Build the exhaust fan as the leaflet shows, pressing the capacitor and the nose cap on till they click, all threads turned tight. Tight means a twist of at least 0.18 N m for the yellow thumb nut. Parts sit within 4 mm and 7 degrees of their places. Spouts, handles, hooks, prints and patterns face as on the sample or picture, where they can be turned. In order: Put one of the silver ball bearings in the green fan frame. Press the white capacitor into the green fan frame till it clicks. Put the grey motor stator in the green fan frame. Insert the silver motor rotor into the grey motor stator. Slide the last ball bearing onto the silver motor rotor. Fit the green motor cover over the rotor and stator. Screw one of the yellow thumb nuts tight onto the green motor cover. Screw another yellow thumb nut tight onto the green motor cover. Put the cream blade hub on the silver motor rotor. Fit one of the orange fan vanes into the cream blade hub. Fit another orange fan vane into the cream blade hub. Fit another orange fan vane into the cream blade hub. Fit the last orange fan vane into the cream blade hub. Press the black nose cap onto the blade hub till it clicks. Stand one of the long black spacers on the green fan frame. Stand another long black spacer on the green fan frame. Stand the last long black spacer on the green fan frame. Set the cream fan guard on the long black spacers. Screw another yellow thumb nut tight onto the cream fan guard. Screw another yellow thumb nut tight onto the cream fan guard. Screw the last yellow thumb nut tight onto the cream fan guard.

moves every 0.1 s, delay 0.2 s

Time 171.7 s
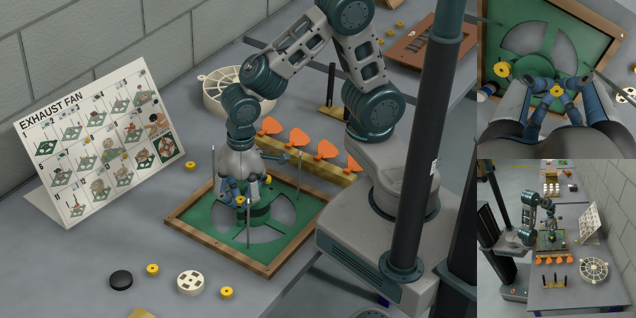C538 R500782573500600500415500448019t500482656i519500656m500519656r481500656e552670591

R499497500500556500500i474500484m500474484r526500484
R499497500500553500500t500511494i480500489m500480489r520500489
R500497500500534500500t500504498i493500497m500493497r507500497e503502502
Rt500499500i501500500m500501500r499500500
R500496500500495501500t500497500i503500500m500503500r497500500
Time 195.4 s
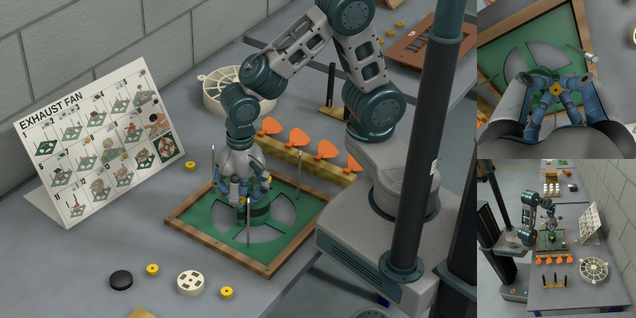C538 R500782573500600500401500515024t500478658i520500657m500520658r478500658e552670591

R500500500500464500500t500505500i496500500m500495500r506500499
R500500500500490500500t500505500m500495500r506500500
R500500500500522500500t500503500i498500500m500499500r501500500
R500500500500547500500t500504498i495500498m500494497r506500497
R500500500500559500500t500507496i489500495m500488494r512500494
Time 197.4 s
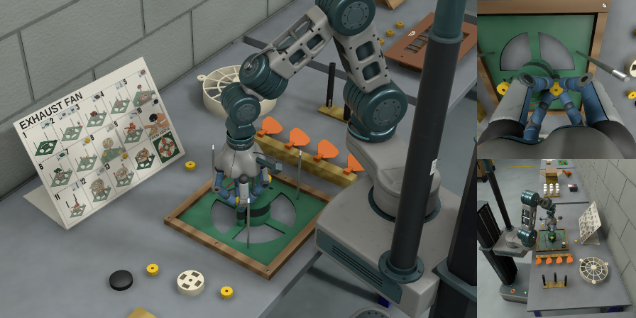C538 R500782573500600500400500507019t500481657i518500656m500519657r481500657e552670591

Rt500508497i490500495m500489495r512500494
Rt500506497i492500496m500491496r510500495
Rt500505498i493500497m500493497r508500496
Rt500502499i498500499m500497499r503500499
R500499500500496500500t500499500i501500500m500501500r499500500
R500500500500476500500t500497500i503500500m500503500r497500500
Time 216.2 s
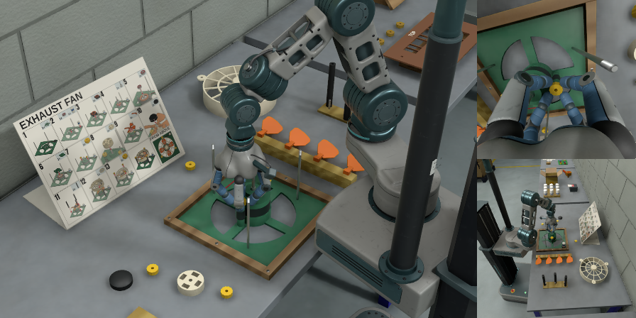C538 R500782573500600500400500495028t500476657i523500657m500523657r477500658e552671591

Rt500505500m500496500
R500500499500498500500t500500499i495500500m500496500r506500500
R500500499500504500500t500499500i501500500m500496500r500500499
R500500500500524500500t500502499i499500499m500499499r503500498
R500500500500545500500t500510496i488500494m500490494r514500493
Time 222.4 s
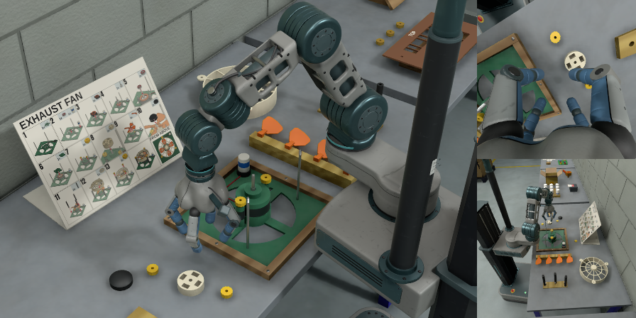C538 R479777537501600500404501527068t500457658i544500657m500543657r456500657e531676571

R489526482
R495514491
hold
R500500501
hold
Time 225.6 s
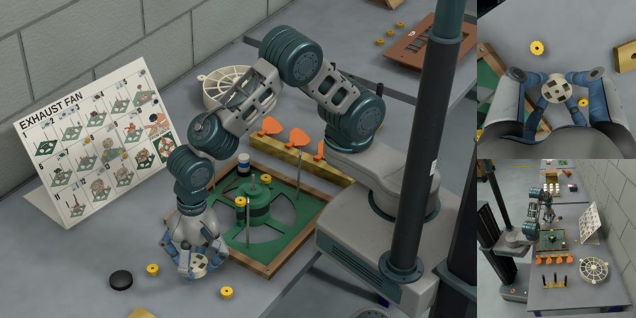C538 R476788532500600500404500527049t500467656i534500657m500535657r466500657e524683565

R518459529
R518460529
R518460529
R518462529
R519473531
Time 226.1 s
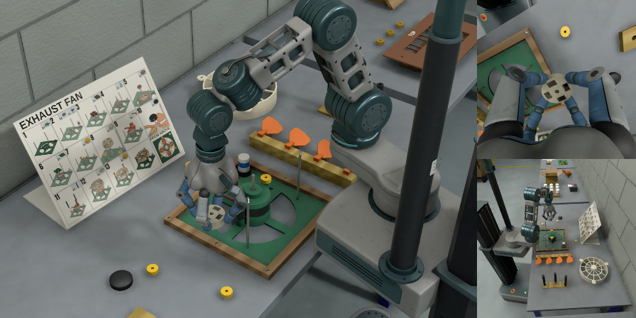C538 R486766547499600500404499526049t500467656i534500657m500535657r466500657e541672579

R520486533
R522500537
R524510541
R526514543
R526514542
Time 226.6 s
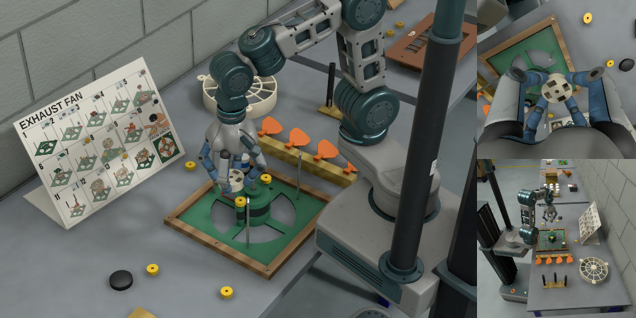C538 R496758565500600500404500526049t500467656i534500657m500535657r466500657e557667591

R521513534
R515512524
R507507512
hold
R500500500
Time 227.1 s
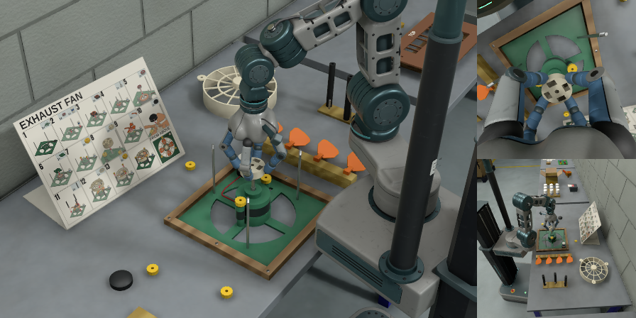C538 R507765582500600500404500526049t500467656i534500657m500535657r466500657e569666598

hold
R500500500500501500500t500521491i466501483m500464481r534501482
hold
hold
R500503500500498500500t500525489i461501478m500459476r539501478
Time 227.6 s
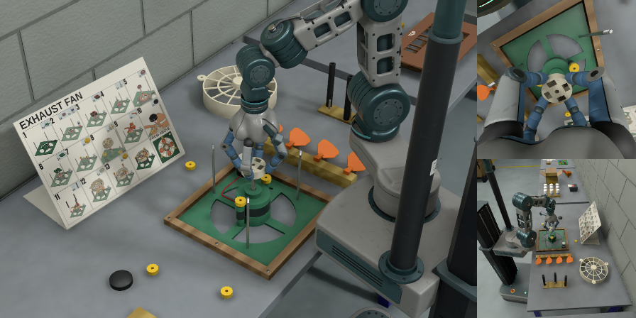C538 R507765583500600500404500527049t500466656i534500657m500535657r466500657e569666598

R500506500500497500500t500527487i458501475m500456473r542501475
R500508500t500528487i457501474m500455472r543501474
R500508500i457501474
R500508500i457501474
R500508500
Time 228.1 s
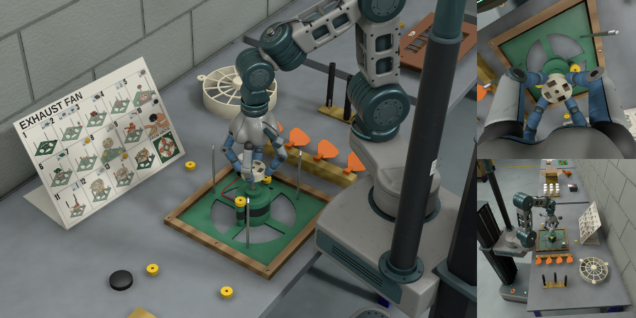C538 R507768583500600500403500525049t500467656i534500656m500535657r466500657e568667598

R501510500
R501511500
R500509500
hold
hold
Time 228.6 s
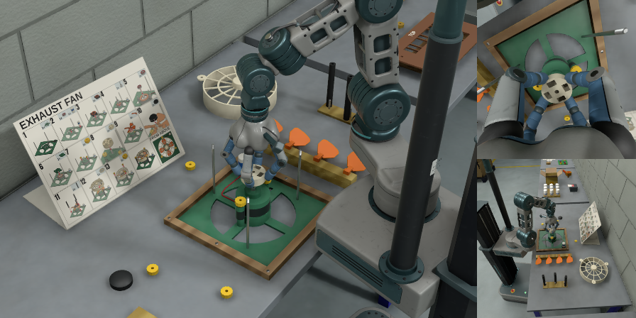C538 R507771583500600500403500525049t500467656i534500656m500535657r466500657e566667598

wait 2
R501507500
R501511500i457501474r543501473
R500514500
R500514500
R500513500
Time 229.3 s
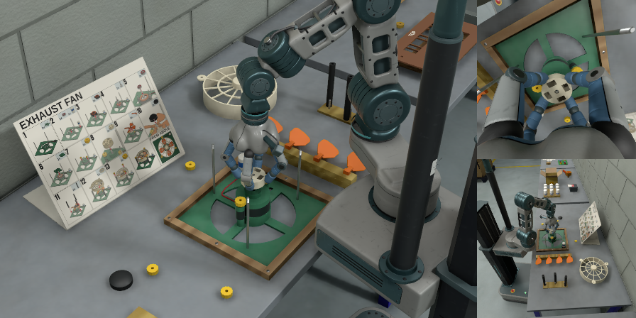C538 R507773583500600500403500525049t500467656i534500656m500535657r466500657e565667597

R501513500
R501514500
R500513500
R501512500t500529485m500456473
hold
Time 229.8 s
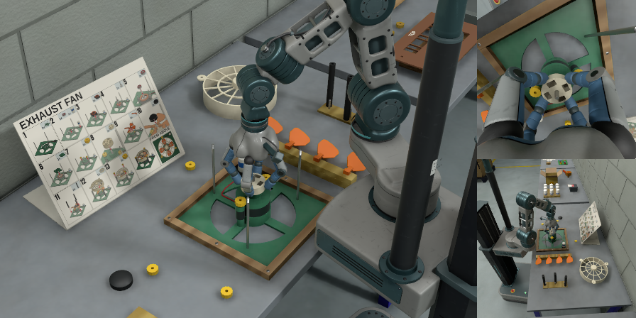C538 R507778583499600500403499525049t500467656i534500656m500534657r466500656e562668597

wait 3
R501506500
R501501500t500522490i466500482m500465482r534500482
R500500500t500508498i488500496m500487496r512500496
Rt500499500i501500500m500501500r499500500
Rt500497500i503500500m500503500r497500500
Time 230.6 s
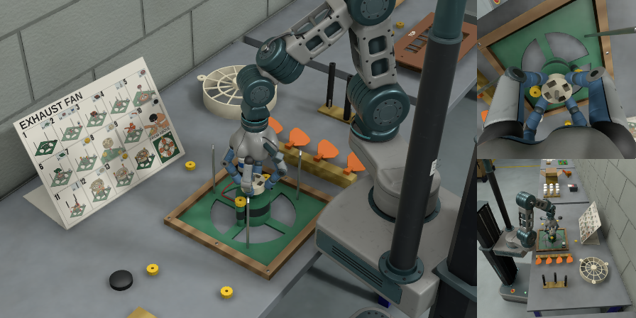C538 R507777583499600500403499525049t500466656i534500656m500535657r466500656e563668597

Rt500497500i503500500m500503500r497500500
Rt500498500
hold
R500498500t500498500i502500500m500502500r498500500
R500488500t500497501i503500501m500503500r497500501
R500476500t500496501i503500501r497500501
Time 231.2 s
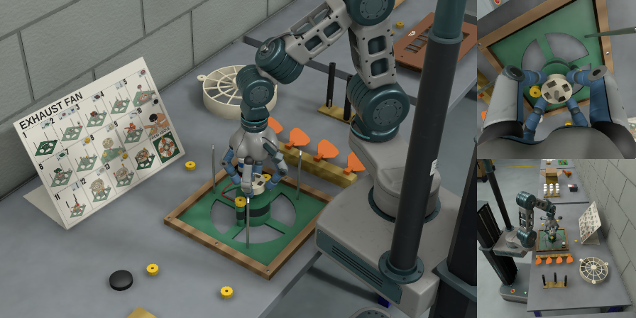C538 R507777583500600500403500525057t500462656i538500657m500539657r462500656e562668597

R501464500t500497501i503500501
R500458500r498500500
R500462500
R500471500m500501500r499500500
R500484500
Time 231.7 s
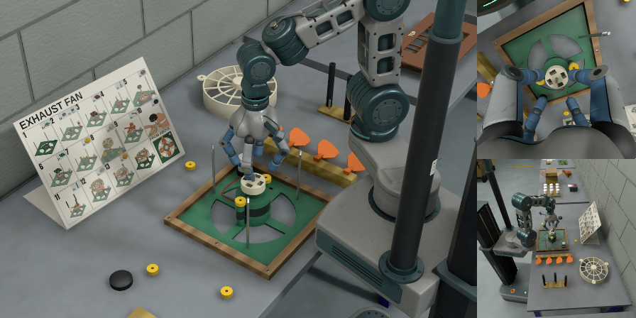C538 R507761583499600500403499525064t500458657i542500658m500542657r458500657e571666599

R500494500
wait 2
Rt500499501i501500500r499500500
R500500500500499500500t500492503i512500502m500507503r487500503
Rt500476505i534500504m500524505r461500503
Rt500460502i562500493m500538503r441500494
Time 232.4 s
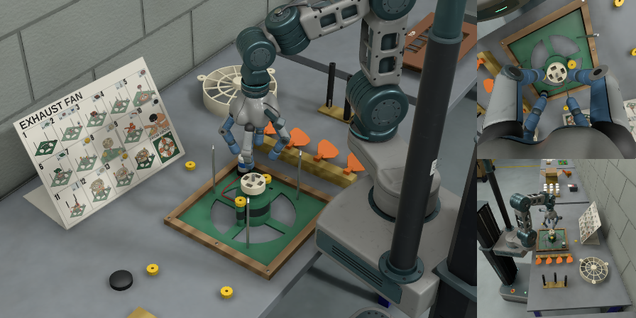C538 R508755583500600500403500525065t500458657i542500658m500542657r458500657e574666599

Rt500460497i563500484m500541498r441500485
Rt500472495i549500478m500531495r459500484
Rr477500487
Ri514500489m500508498r488500491
Ri506500495r490500492
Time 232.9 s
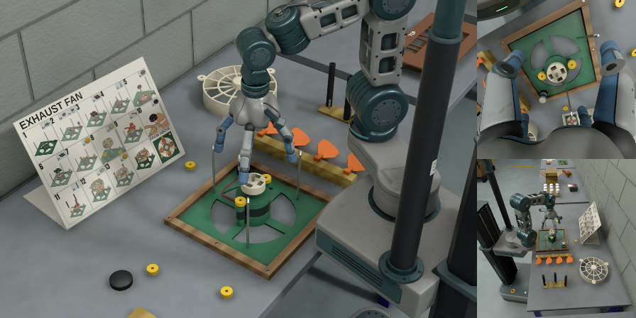C538 R508755583500600500403500524160t500409658i615500645m500589659r388500648e574666599

R500500502
R500497510500502500500
R501495521500504500500t500506500m500494500
R503499535500505500500t500512500m500488500
R505505545500507500500t500512500m500488500
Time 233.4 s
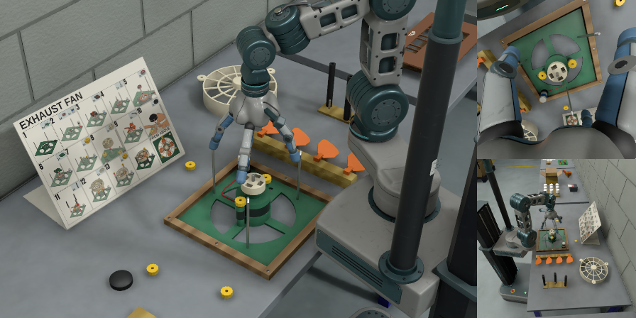C538 R508755584500600500403500525160t500407657i623500638m500594657r376500639e574666600

R505511549500508500500t500511500m500489500
R504514549501508500500t500511500m500489500
R504519547501507500500t500511500m500489500
R504523546501507500500t500511500m500489500
R504525545501507500500t500511500m500489500
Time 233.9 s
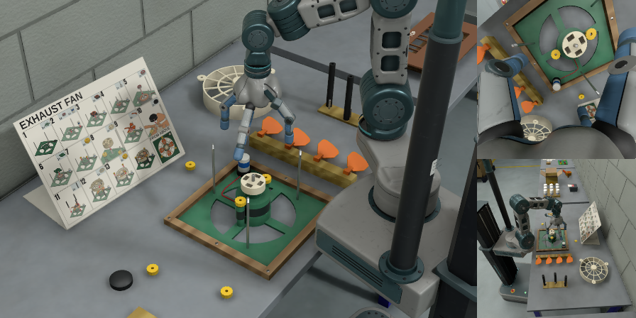C538 R510758607500600499407500537135t500424658i623500638m500578658r376500638e576666602

R504525545501507500500t500511500m500489500e488507517
R504526545501507500500t500511500m500489500
R505527545500507501500t500511500m500489500
R503528543500507501500t500512500m500489500
R503529540501506501500t500512500m500488500
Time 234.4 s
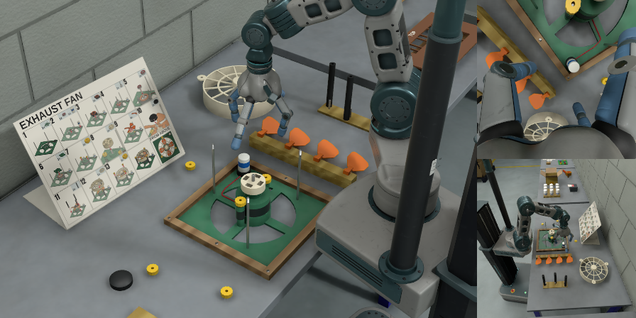C538 R512773634501600500413501549098t500443658i623500638m500560658r376500638e568670612

R503527531501505500500t500513500m500488500
R502523520501504500500t500513500m500487500
R500513509t500513499m500487499
Rt500513499m500486499
Rt500513500m500487500
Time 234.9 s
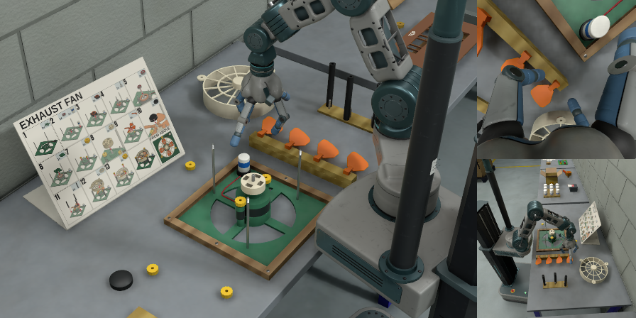C538 R513786650500600500418501557061t500463658i623500638m500543658r376500638e561676621

Rt500504500m500488500
Rt500505500m500490500
Rm500494500
Rt500503499m500496498
Rt500510496i496500504m500485493r502500502
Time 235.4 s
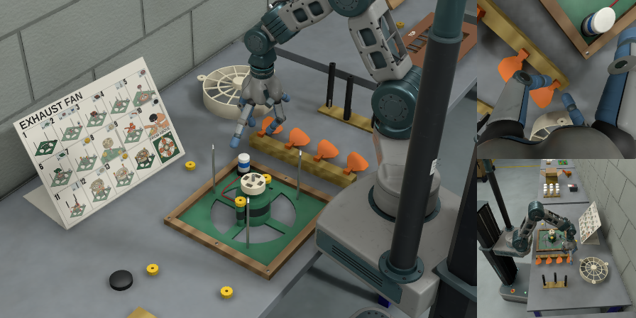C538 R513786650500600500418500557032t500475657i623500638m500526658r376500638e561676621

R500501500t500503499i500500501m500494498r501500500
R500506500t500506498i495500504m500489496r503500502
R500511500t500495503i502500498m500507504r499500499
R500511500
R500509500t500495502
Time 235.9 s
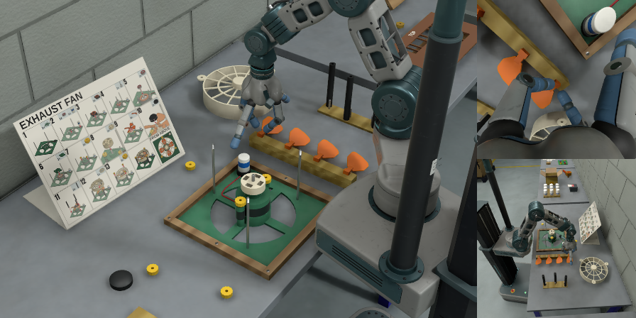C538 R513787650500600500418500557013t500483655i622500640m500515654r377500639e561676621

R500505500
hold
hold
R500501500t500505500m500495500
hold
R500502500t500505500
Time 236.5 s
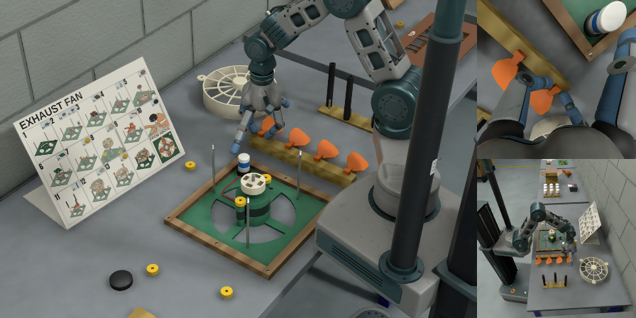C538 R513791650500600500418500557024t500478657i623500638m500521657r376500638e559678622

Rt500505500m500495500
Rt500505500m500495500
Rt500503500m500499500
R500503500t500502498i499500501m500495497r501500501
Rt500505497i494500505m500491495r505500505
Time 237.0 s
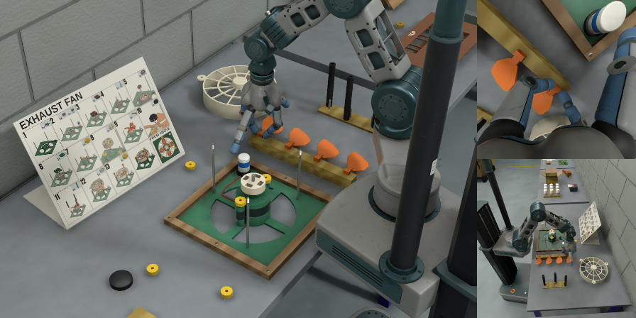C538 R513791650500600500418500557013t500485658i623500638m500516658r376500638e559677622

R500502500t500506496i493500506m500489494r507500506
R500495500i493500505r507500506
R500488500i493500505r507500505
R499481496500497500500i493500505r507500505
R498478490500492500500i493500505r507500505
